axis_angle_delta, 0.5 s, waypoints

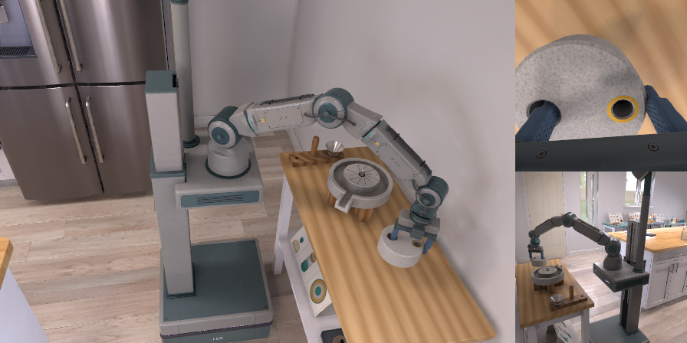R 571 -420 114, 1 0 -100, 87 -49 1, 86. Base. Camera -73 -1138 1077, 16 74 -65, 99 -16 6

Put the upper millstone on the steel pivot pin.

position: -1.6 7.9 6.8; rotation: 0.00 0.02 -1.00 36.0; gripper: 7.6
base: 0.0 0.0 0.0
